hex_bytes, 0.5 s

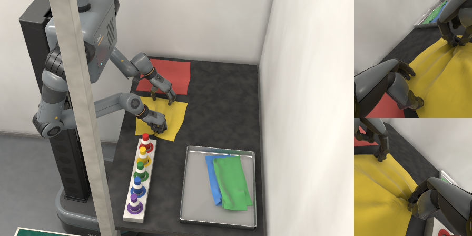R -57 1474 1281, 1 100 0, 100 -1 3, 0, tips 18 40 122, 24 56 125, 6 56 124, -14 43 56. L -36 1468 1464, 1 100 -1, -95 2 30, 62, tips 17 -8 123, 27 -86 125, 6 -86 125, -13 -40 67. Base. Camera 1492, 2 74 68, 100 -2 0

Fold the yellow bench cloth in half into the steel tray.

800800800800800800FFF80080080080080080080080080080080080081780682E8008008005B5800800800800800800800800800800800800800800800
